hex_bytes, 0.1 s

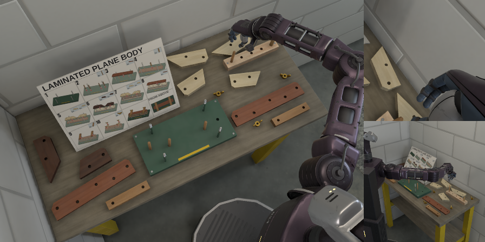R 210 1016 685, 0 100 0, -66 0 76, 22, tips 12 22 105, 20 57 106, 5 56 105, -8 34 55, -18 32 50. Base. Camera 1177, 1 94 35, 100 -1 0

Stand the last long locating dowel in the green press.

8017FF8A980280381DBA0800800800800800800800800800800800800800800800800800800
